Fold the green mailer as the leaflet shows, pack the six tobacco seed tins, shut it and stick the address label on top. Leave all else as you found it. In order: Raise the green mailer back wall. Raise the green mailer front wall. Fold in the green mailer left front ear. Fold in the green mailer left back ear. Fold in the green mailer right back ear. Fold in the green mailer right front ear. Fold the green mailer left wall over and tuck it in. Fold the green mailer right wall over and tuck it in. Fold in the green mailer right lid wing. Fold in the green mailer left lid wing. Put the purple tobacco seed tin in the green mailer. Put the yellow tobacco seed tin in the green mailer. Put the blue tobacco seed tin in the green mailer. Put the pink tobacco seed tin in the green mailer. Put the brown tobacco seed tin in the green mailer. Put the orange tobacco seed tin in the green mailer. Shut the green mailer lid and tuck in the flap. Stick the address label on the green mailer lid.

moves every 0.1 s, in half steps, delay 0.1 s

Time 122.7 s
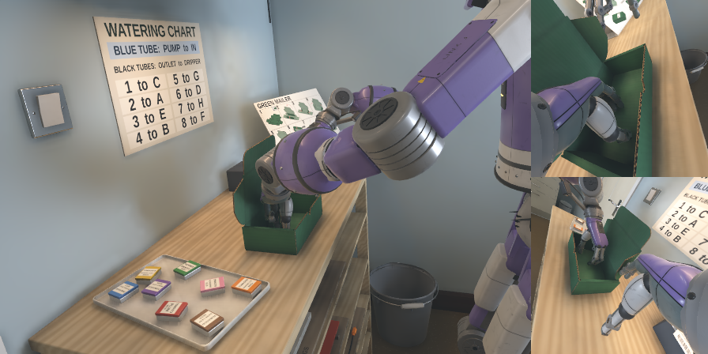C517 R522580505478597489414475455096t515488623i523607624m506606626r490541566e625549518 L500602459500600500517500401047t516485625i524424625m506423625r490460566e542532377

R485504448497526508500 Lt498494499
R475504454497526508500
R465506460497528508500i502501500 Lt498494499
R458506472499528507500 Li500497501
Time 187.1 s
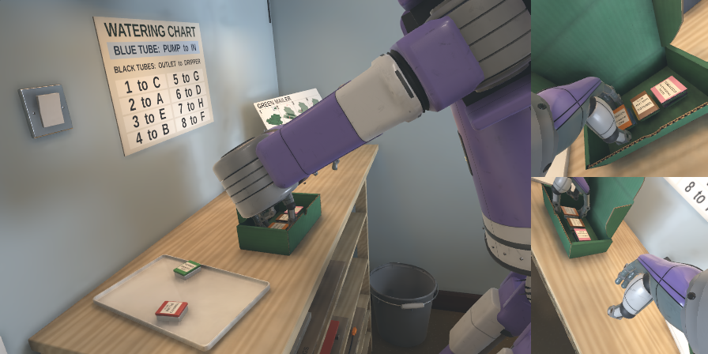C517 R535585524509600501401509487046t515516625i524577625m506577625r490541566e627532514 L497596457507600497590492456054t515488624i524419625m506419625r490459560e492540376

L510440494r500501505
L522412485502498504500r500500504e483464501
L525402472506498515500e480460493
L524404458511500526500e481464484
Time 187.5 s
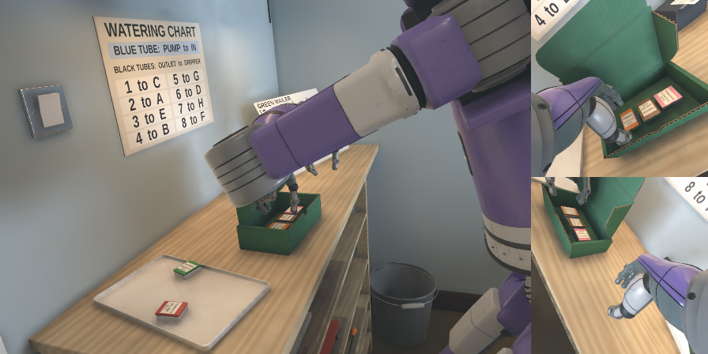C517 R535585524509600501401509487046t515516625i524577625m506577625r490541566e627532514 L500580454502600499590497457054t515488624i524419625m506419625r490460566e489534375

L509414444514500529500e481468469
L493420431515500531500e478466453
L471434425513500531500e481466432
L454448426514500533500e486466415
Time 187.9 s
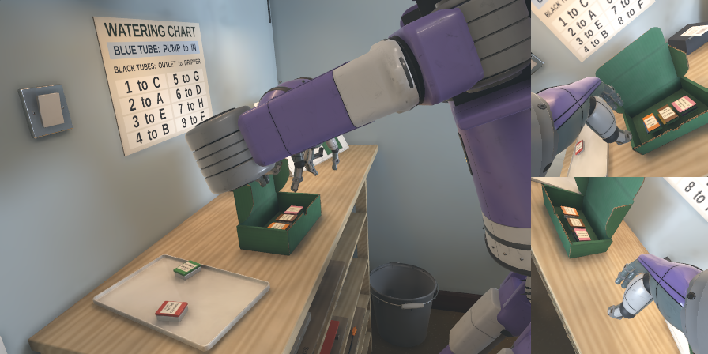C517 R535585524509600501401509487046t515516625i524577625m506577625r490541566e627532514 L498563441480598510588522457054t515488624i524419625m506419625r490460566e485527365

L436464433516500533500e494470401
L426480442514500529500e501476398
L451492464508500518500e506488435
L482496488
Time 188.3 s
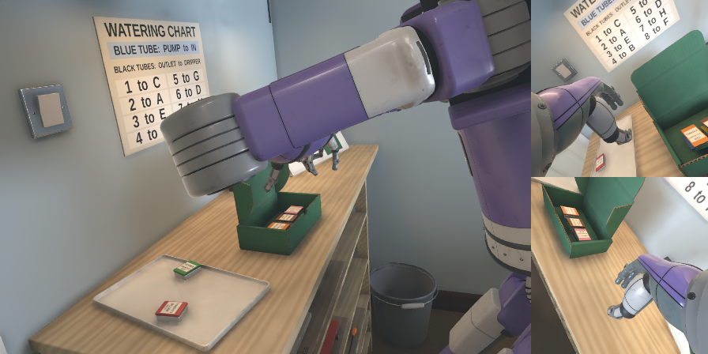C517 R535585524509600501401509487046t515516625i524577625m506577625r490541566e627532514 L485558430462590519581543460054t515488624i524419625m506419625r490460566e484522346

hold
hold
hold
R500502500 L499494498e512526493
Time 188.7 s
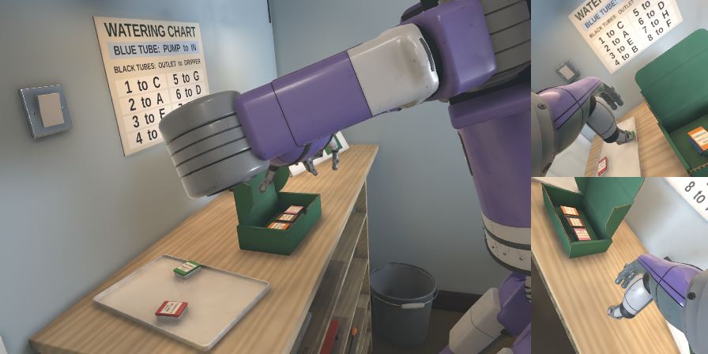C517 R535585524509600501401509487046t515516625i524577625m506577625r490541566e627532515 L485558430461590519581543460054t515488624i524419625m506419625r490460566e484522346

R500504500e498496496 L498484501e527548487
Re498492494 L498474501501498502500e539550484
R502502499e497488493 L500468500e544534486
R502504499e497486488 L500464500501500502500e548522485
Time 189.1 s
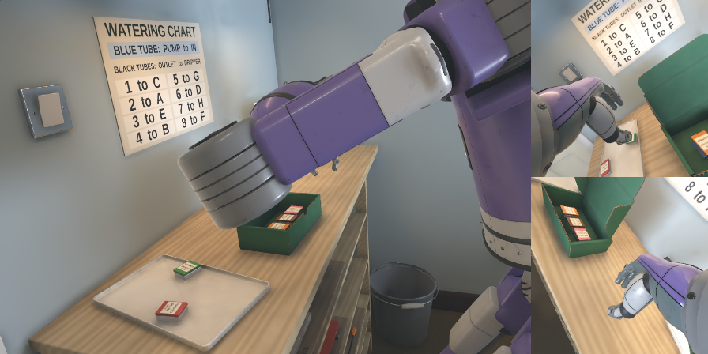C517 R535585524509600501401509487046t515516625i524577625m506577625r490541566e626530513 L484552430460590519581544461054t515488624i524419625m506419625r490460566e491531343

Re495488487 L500462500e550514486
Re494490485 L500460500501500502500e554508489
R500500500e493490483 L502462499e555504491
Re495492483 L500468500e553504493
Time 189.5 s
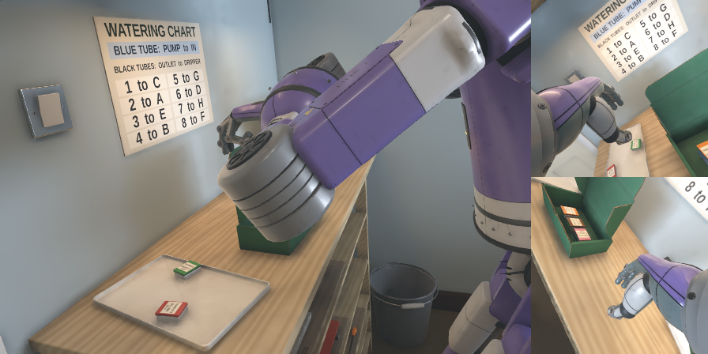C517 R535585524509600501401509486046t515516625i524577625m506577625r490541566e625528510 L484543430460589519580545461054t515488624i524419625m506419625r490460566e502532341

R502500499e495494483 L500474500e553510498
R500498500e495496487 L500482500e553518502
Re496496491 L502492499499500498500e548526506
L500500500e543534510
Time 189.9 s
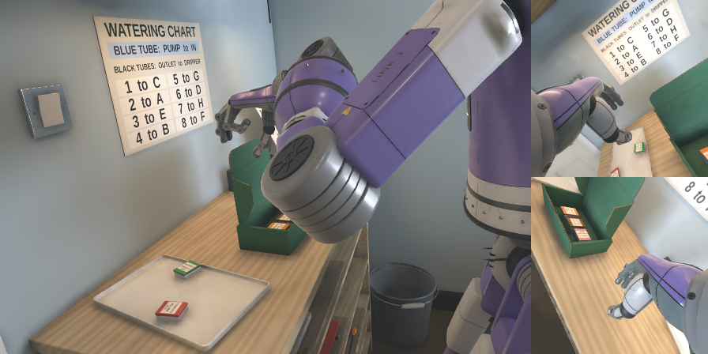C517 R535585524509600501401509486046t515516625i524577625m506577625r490541566e624527507 L485539430461590519581544461054t515488624i524419625m506419625r490460566e513536341

L500504500499500498500e527528508
hold
hold
hold
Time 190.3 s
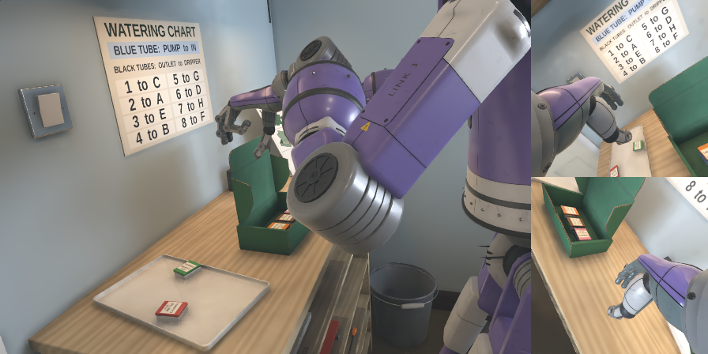C517 R535585524509600501401509487046t515516625i524577625m506577625r490541566e624527507 L485540430461590519581543461054t515488624i524419625m506419625r490460566e516539342

hold
B500498500
B500493500
B501487500
B502481501
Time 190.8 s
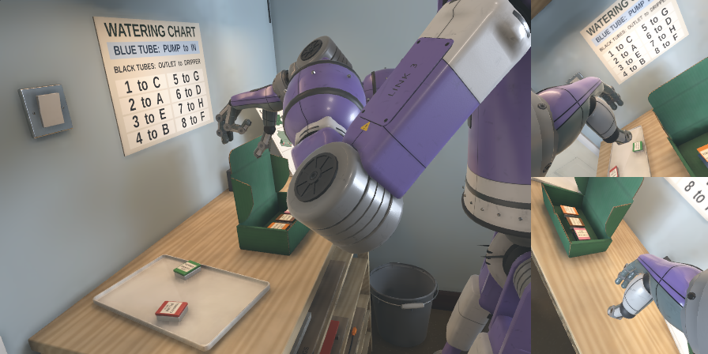C517 R536585526509600501401509487046t515516625i524577625m506577625r490541566e625527510 L485540432461590519581543461054t515488624i524419625m506419625r490460566e517539345

B502476501
B502472501
B503469501
B503465501
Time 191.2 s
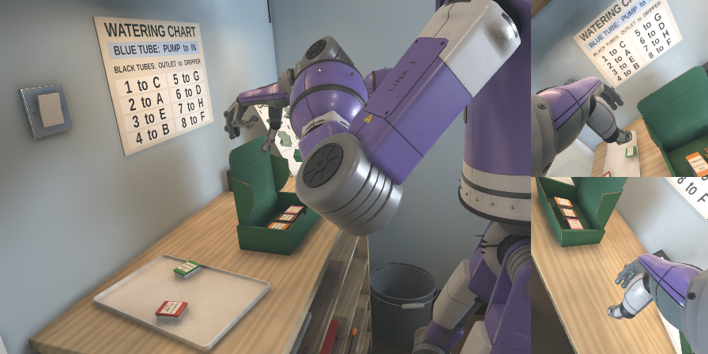C517 R539585537509600501401509486046t515516625i524577625m506577625r490541566e628527521 L489540443461590519581543461054t515488624i524419625m506419625r490460566e521539355

B503464502
B503463502
B503464501
B503466501
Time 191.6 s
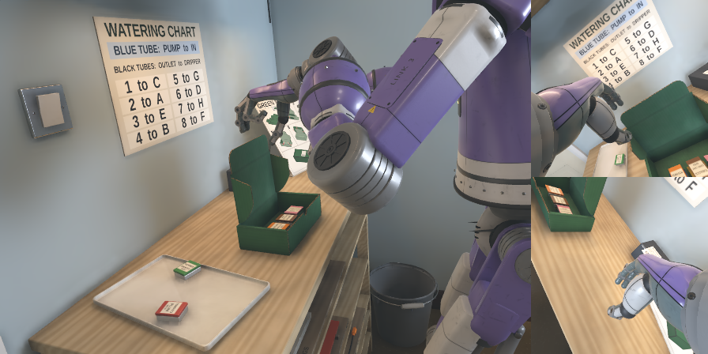C517 R543585552509600501401509486046t515516625i524577625m506577625r490541566e632527536 L493540458461590519581543461054t515488624i524419625m506419625r490460566e526539370

B503469501
B503472501
B502477501
L499500498 B502482501
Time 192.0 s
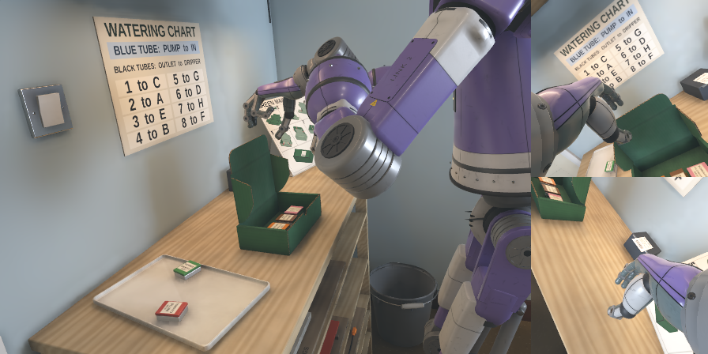C517 R546585564509600501401509485046t515516625i524577625m506577625r490541566e635527548 L497540469461590518582543461054t515488624i524419625m506419625r490460566e529539382

B501487501
B500493500
hold
hold
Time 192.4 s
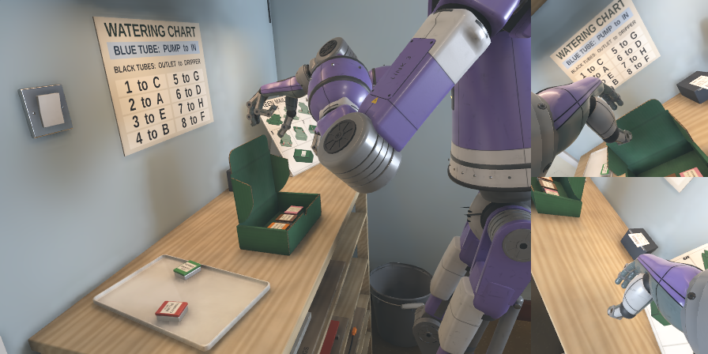C517 R547585567509600501401509485046t515516625i524577625m506577625r490541566e636527551 L498540472461590518582543461054t515488624i524419625m506419625r490460566e531539385

hold
hold
hold
hold
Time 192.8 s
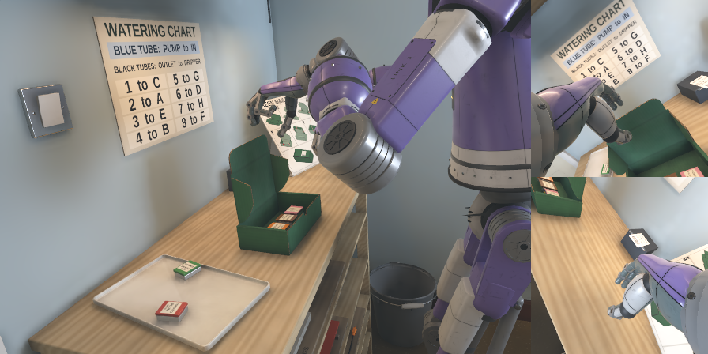C517 R547585567509600501401509485046t515516625i524577625m506577625r490541566e636527551 L498540472461590518582543461054t515488624i524419625m506419625r490460566e530539385

hold
R474494472500484500500t500498499i500503500m500503500 L496502501t500497500i500503500m500503500
R446490446500468500500t500492499i500509500m500509500 L491504506t500491500i500508500m500508500
R434488436500460500500t500487500i500514500m500514500 L487504505501500502500t500488500i500512500m500512500
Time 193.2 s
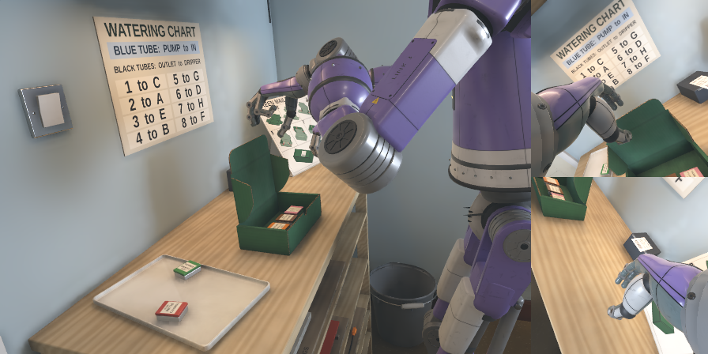C517 R540584559509600502405509471057t515511624i524583625m506583625r490541566e631529551 L497540473461590518582543462044t515483624i524424626m506424625r490460566e530539385

R434490436498460501500t500483500i500517500m500517500 L489502504t500489500i500512500m500512500
R433492434499460503500t500482500i500517500m500518500 L491502504t500498500i500502500m500502500
R430496431501460502500t500484499m500516500 L490502506t501485496i499508498m500507497r500500498
R427500430500460500500i499506499 L490504506501500502500t500498500i500503500m500503500r500500501
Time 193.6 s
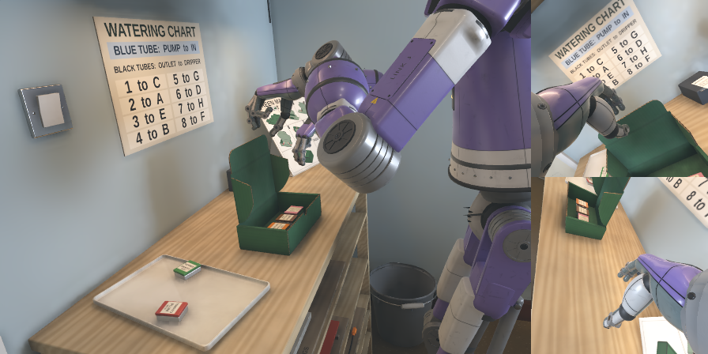C517 R527583547507600504416508447096t515491624i524602625m506602625r490541566e615533548 L495541474460590519581544462028t515474624i524432625m506432625r490460566e530539385

R428504432498460501500i500504499m500504500 L489504504t500498500r500500501
R424508427499458503500 L489504504501502502500t500495499i500503499m500503499r500499500
R424512429501460502500 L489504504t502478493i498511497m500511496r500500497
R422516428501460502500 L489504504t500499500i500501500m500501500r500500499
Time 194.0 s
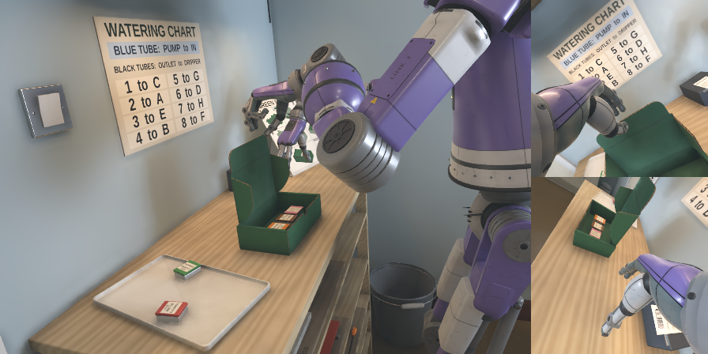C517 R511584532505600505435508425096t515487623i524606624m507606625r490541566e595535542 L492542475459589519580545461010t516463622i523439624m506439623r490459565e530539385

R424520427500462500500 L490504506503500501500t499508502i501496501m500496502r500501501
R430520420502470499500 L490504506t499514504i501493502r500500502
R438518410504480499500 L491504504501500502500
R446514403508490499500 L491502504
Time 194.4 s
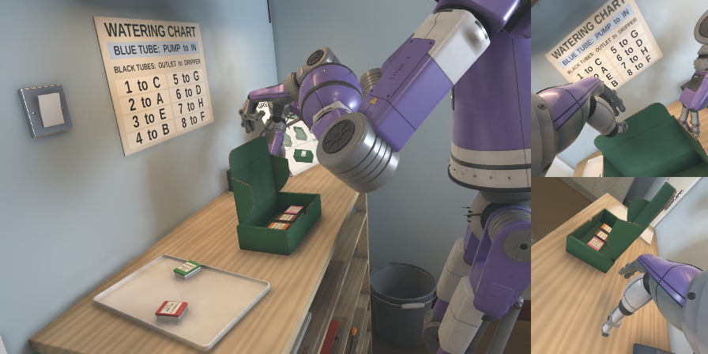C517 R496589516505600507454509412096t515488623i524606624m507606625r490541566e575532529 L490542476459589520580546462021t515471624i524435625m506435625r490460566e530539386

R451510394509496496500 L491504506
R454506391509500496500 L490504506501500502500
R457506397509500496500 L489502504
R473504433 L494502502
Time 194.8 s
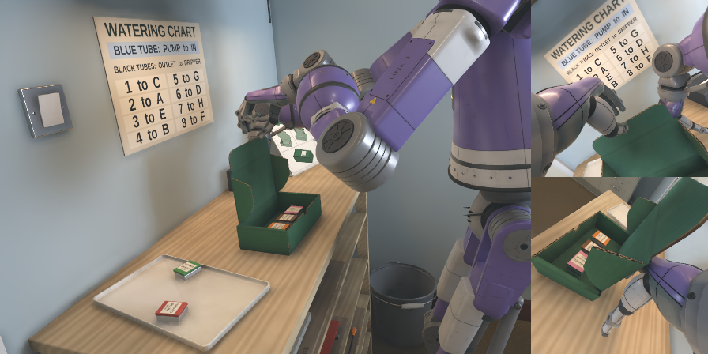C517 R487591494508599514456516412096t515488623i524606624m507606625r490541566e563530515 L488543477458588520580547462022t515472624i524435625m506435625r490460566e530539386

R490500476
hold
hold
hold
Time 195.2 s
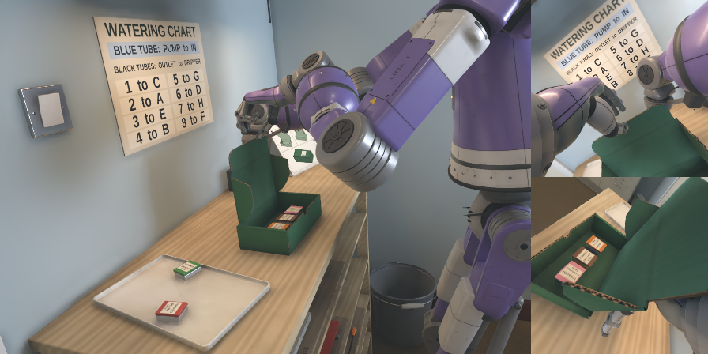C517 R486591491508599515456517412096t515488623i524606624m507606625r490541566e562530513 L488543477458588520580547462022t515472624i524435625m506435625r490460566e530539387

hold
hold
R502500499 L497500499
hold
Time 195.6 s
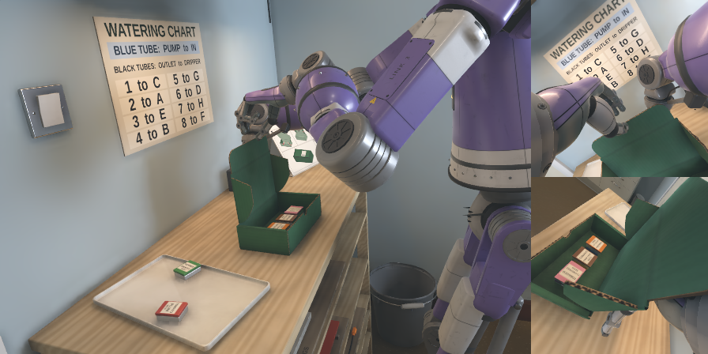C517 R486591491508599515456517412096t515488623i524606624m507606625r490541566e562530513 L488543477458588520580547462022t515472624i524435625m506435625r490460566e530539386

hold
hold
L500512500t500495500i500505500m500505500
L501526502
L499534503500502500500i500506500m500505500
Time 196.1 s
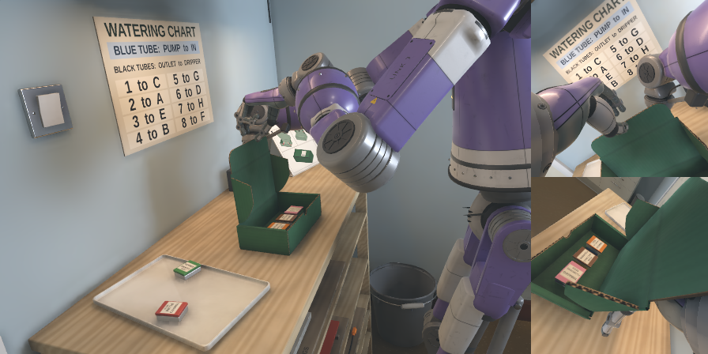C517 R486591491508599515456517412096t515488623i524606624m507606625r490541566e562530513 L487546477458588520580547462016t515469624i524438626m506439625r490460566e531540386

L496530501t500496500i500506500m500505500e505504491
L498518501i500506500m500505500e501500493
L500506500t500496500i500506500m500505500
Lt500496500i500506500m500505500
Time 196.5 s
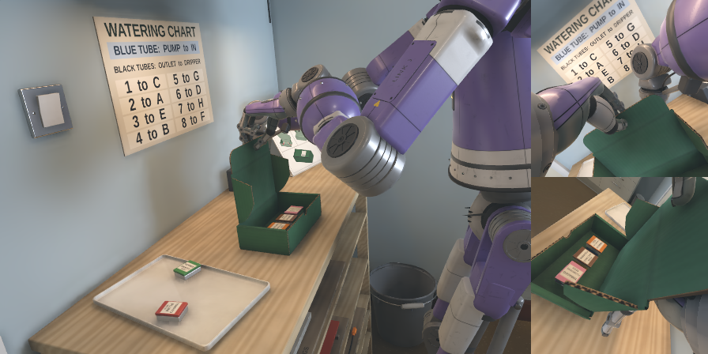C517 R486590491508599515456517412096t515488623i524606624m507606625r490541566e562530513 L487550477458588521579547461005t515465624i524445626m506444625r490460566e532540385

Lt500496500m500505500
Lt500497499i499503499m500501499
L504502499501500502500t501488496i498507497m500504497r500500498
L520504490508500514500t502480492i497511495m499508495r500500497
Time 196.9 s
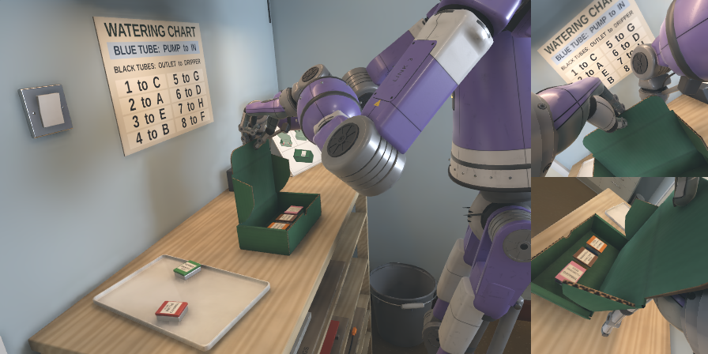C517 R486591491508599515456517412096t515488623i524606624m507606625r490541566e562530513 L487550477457588521579547461001t515463624i524447626m506447625r490460566e532540384

R499498498502500499500 L539506480514500529500t502479491i497511495m499509495
R500494485507500497500 L549510476516500535500t502479491i497512495m499510495r500500497
R502490471515500494500 L545514478519500536500r500500497e554524457
R501488465518502491500 L536518481519500536500e550520463
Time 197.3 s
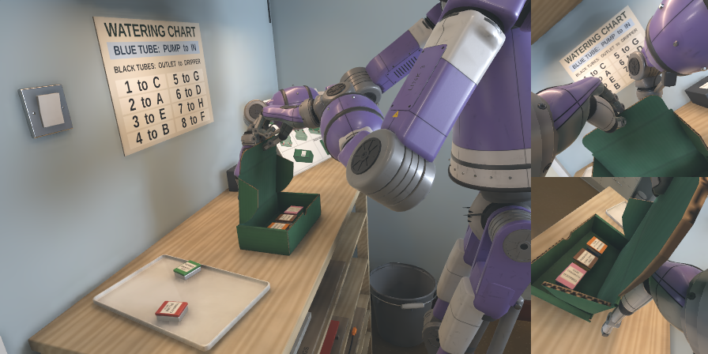C517 R486589488510597520456523413096t515488623i524606624m507606625r490541566e561529511 L495551473439574530566568468000t515461623i524447626m505447625r490460562e542546376

R502490467518502491500 L529522486517500536500r500500497e546518471
R501490476516504491500 L523528489517500536500e542516481
R501492487516506491500 L520536490517500536500e536514488
R499494492515508490500 L516544491516500535500t503482492i497514494r500499498e530514499
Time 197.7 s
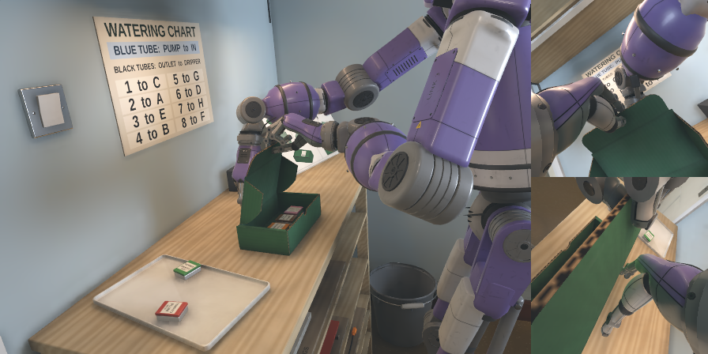C517 R487587483517593532455536418096t515488623i523605624m507606625r490541566e557526506 L500554471422551538546586478000t515459623i524446626m505446625r490460559e551549371

R499494492515508490500e480478482 L510550494516500535500t502484494m500512494r500499498e521514509
R499494492515508490500e479474485 L504556499516500535500t502484493i496514494m500512494r500499498e511516523
R499492492515508490500e477470481 L499556503516500535500
R497492493516508491500e477468475 L491546506516500535500t502482493i495513495r500499499
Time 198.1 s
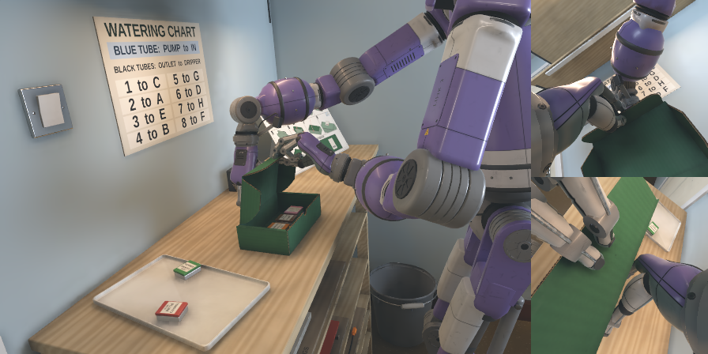C517 R487586482526587541453548426096t515488623i523605625m507606625r490541566e552521502 L502562470412524542522597490000t515459623i525446626m507446625r490458557e554552375

R499492492516508491500e480470471 L489542504515502533500
Ri502502499e486480480 L490538506512502525500
L490530506507500519500
L491522506t502480491r500499500
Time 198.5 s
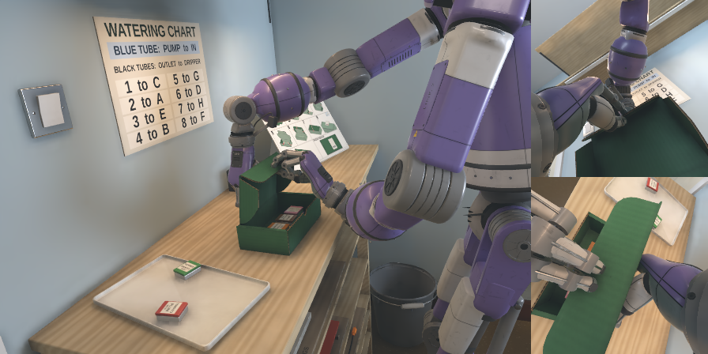C517 R487585481531583546452555432096t514488623i523605625m507606625r490541566e550517498 L500567471410498544499600501001t515460624i524445627m507444626r490458556e553554386

hold
hold
R497500499500500500500t502500500 L516506491494500490500
R497500497500504500500 L536504481491498484500
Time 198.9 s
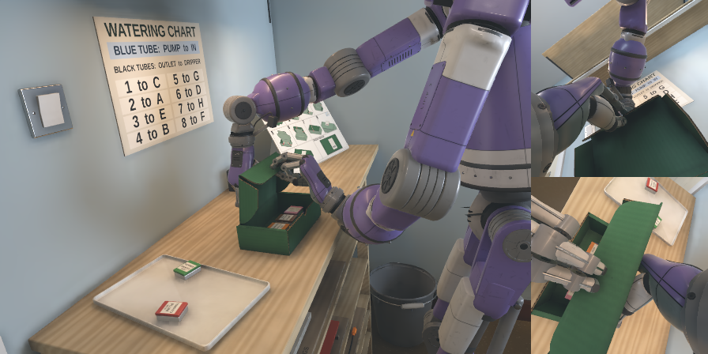C517 R487585481532583546452556432096t515488623i523604625m507606625r490541566e550516498 L503567470410501544501600500000t515460624i524445627m507444626r490457556e553554385

R501498493503516497500i502504499e493492499 L546514475492498486500
R506498493505528496500 L549522476
R504498494503528497500t499500500i502505498e494488500 L543530479
R504498494501524497500 L534530482
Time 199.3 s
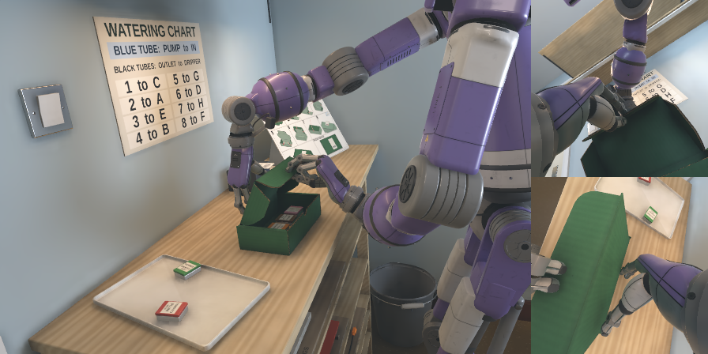C517 R488584480540581542443558442096t516488623i524607624m507606625r490541566e548515497 L512570465410506543505600498000t515460624i524446626m507445625r490457556e559555379

R503498497501522497500e496486501 L518522491t502479490i497512495m499511495
R505502496501522497500i500499500 L507514495
R506500498500522500500i500499501e500492515 L509518494
R507502497499522503500i499498501 L514526492
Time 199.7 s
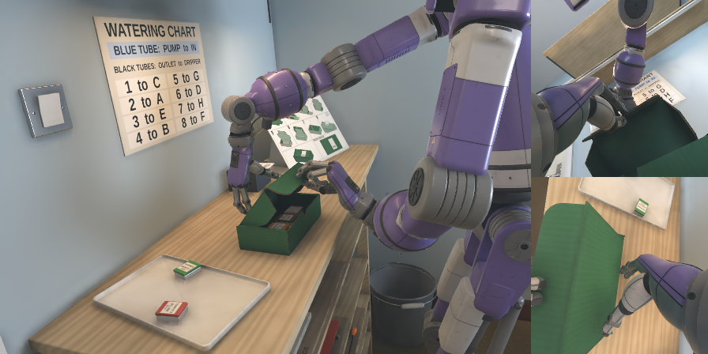C517 R489584478547581535435559452096t515488623i525608623m507606625r490541566e548513499 L515573464410505543505600498000t516460624i524446626m507445625r490457556e561556379

R507502497497522503500 L510522494
R507506497497522503500 L503514497i497511496m498511495
R507504497496522506500 L501512497
R509504496493524509500i500498501 L503516497
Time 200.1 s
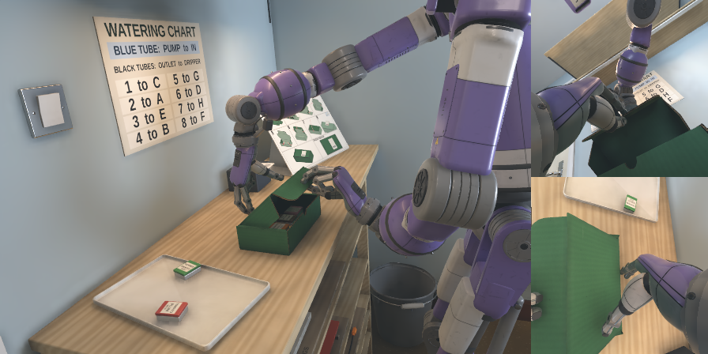C517 R491584477549583526426556462096t515488623i524607624m507606625r490541566e550515505 L517575463410506543505600498000t515460623i524446626m506445625r490457556e562556379

R510504498494518511500 L503514497
R506504500497512508500 L499510498
hold
R500502500498502501500
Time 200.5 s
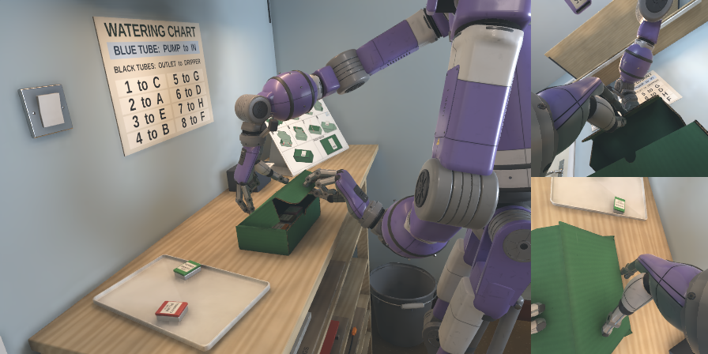C517 R492585477547587518419550469096t514488622i523606624m507606625r490541566e553517511 L519577462410506543505600498000t515460623i524446626m506445625r490457556e563556379

L496504500
hold
Rt501500501
Ri501498501
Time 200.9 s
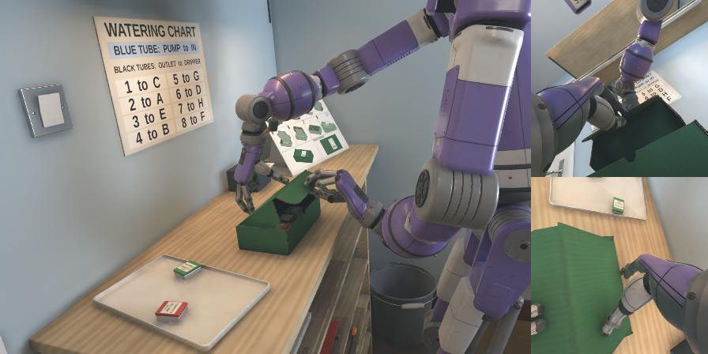C517 R492585477546587518419550469096t515487623i523606624m507606625r490541566e553517511 L519577462410506543505600498000t515460623i524446626m506445625r490457556e563556379

Lt499509500i500501500m500501500
Rt501501500 Lt499514502i500501500m500501500
L496504500t498519502i500499500m500499500
L496502500499500498500t498519501
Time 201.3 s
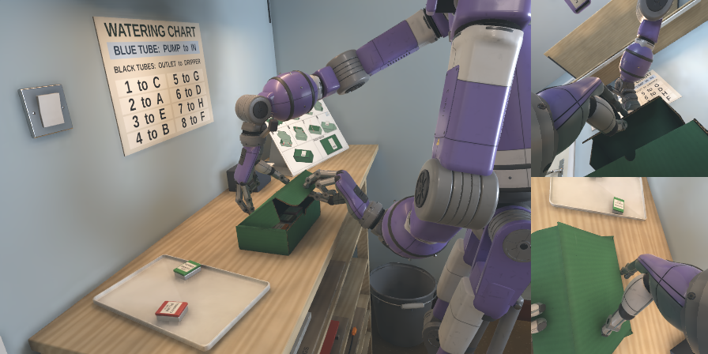C517 R492585477547587518419550469096t515487622i524606624m507606625r490541566e553517511 L518577462410506543506600497012t514473625i524446626m506446625r490457556e563556379

Lt497519500i500500499
Rt501502501 Lt497516499i500501500
L500500500t498511499i500501500
Lt499505499
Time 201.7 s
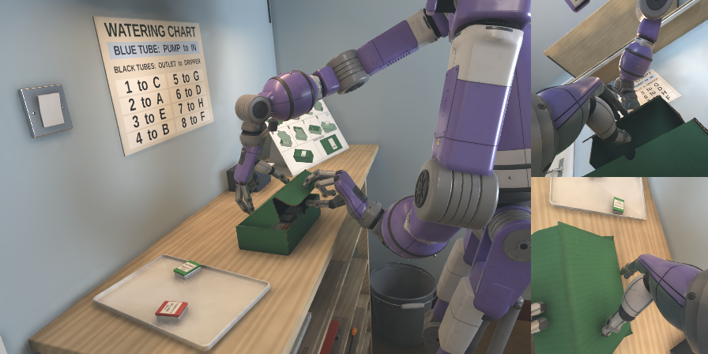C517 R492585477547587518419550469096t515487623i524606624m507606625r490541566e553517511 L518577462410507543506600497033t510493625i524445626m506445625r490457556e563556379

Rt501503501
hold
hold
L503492497492500486500
L507486495487500473500
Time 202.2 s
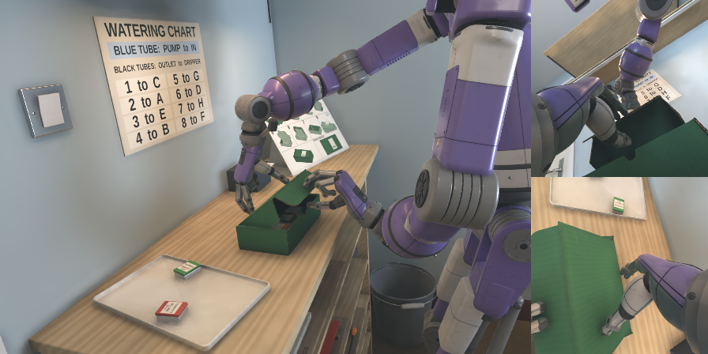C517 R492585477547587518419550469096t515487623i524606624m507606625r490541566e553517511 L518577462410511543510599495035t510494624i524445626m506445625r490457556e563556377

Rt502503501 L510486494484500465500
L509490494484500465500
L506494498484500465500
R502502499 L502498499485500467500
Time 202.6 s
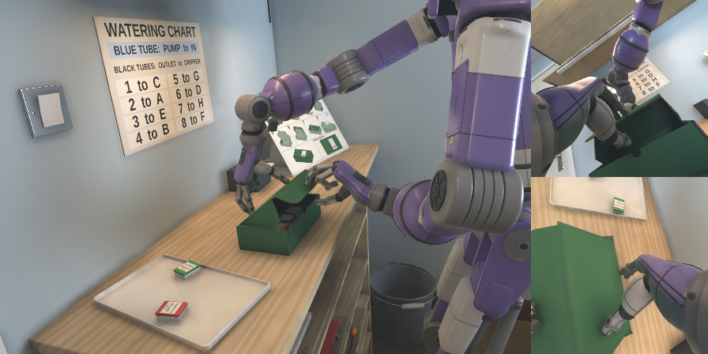C517 R492585477547587518419550469096t515487623i524606624m507606625r490541566e553517511 L520576461417538540535592484035t510494624i524445626m506445625r490457556e565553367

L495510504488502475500
R504502499 L484518509491502484500
R506502498 L477520511493500488500
L473516513496500489500i500499500
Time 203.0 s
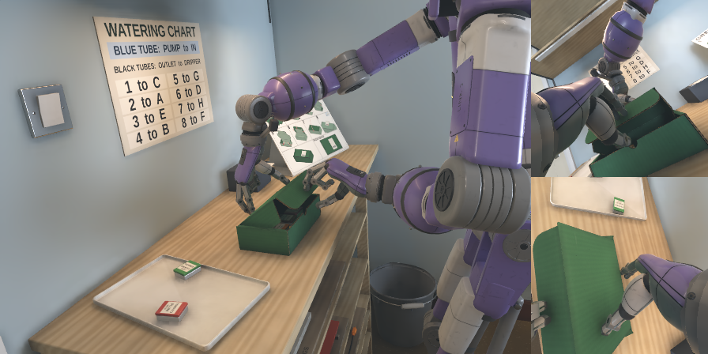C517 R493585477546587518419550469096t515488623i524606624m507606625r490541566e553517512 L518579462424553537548585477034t510494624i524447626m506445625r490457556e564552366

R505502496 L470512512496500489500
R505502496 L474508510494500491500i501497501
Rt502501500 L481504507
L488502503499498498500
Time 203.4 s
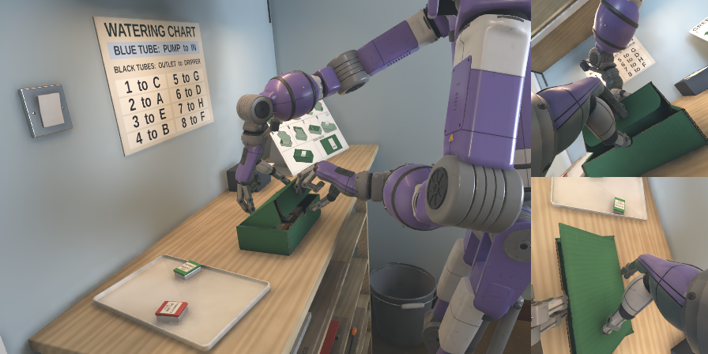C517 R493585476546587518419550469096t514489623i523608624m507606625r490541566e554517512 L514581464427559535553581474032t510495624i523449625m506446624r490457556e563552367

Ri502496502
Rt503500500i502495502 Lm500498501
R503502497t503501500
R506502498498500501500t504503500 L496504500
R510506498497504510500i503495502e514506529 L497510499
